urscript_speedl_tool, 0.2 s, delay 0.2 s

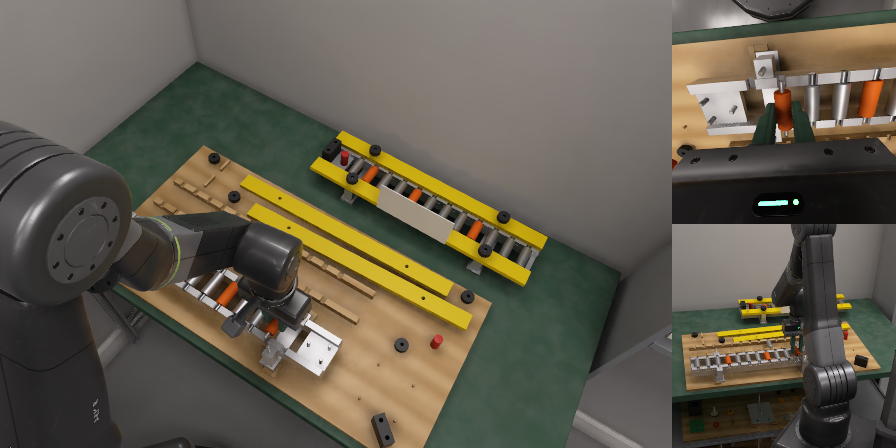R -49 828 334, 0 100 0, -85 0 52, 18. Base. Camera 905, 5 84 54, 100 -6 0

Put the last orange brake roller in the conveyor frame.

speedl(in_tool([0.001, 0.001, 0.016, 0.00, 0.00, 0.00]), a=5)
rq_move(255)
set_base([0.000, 0.000, 0.00])
